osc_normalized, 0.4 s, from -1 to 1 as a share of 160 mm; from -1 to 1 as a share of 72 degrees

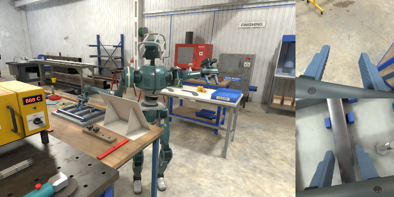R -90 -666 48, 38 -38 -84, -71 -71 0, 35. L 535 290 396, 83 -17 -53, -19 -98 2, 49. Base. Camera 1582 -345 619, -94 19 -28, 19 98 2

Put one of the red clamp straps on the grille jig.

[0.072, -0.045, 0.469, -0.001, -0.006, -0.078, 0.30, 0.000, 0.000, 0.000, 0.000, 0.000, 0.000, 0.10, 0.000, 0.000, 0.000]
